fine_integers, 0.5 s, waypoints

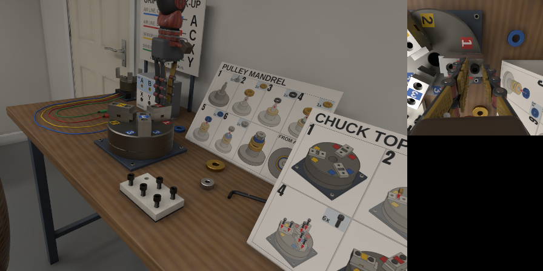R 598 -273 155, -1 0 -100, 94 -35 -1, 22. Camera -149 -656 408, 87 28 -41, 35 -93 11
59804,-27269,15543,-25741,-17908,50,2242

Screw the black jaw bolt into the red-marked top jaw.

59817,-27203,15528,-12070,-28956,-25,47
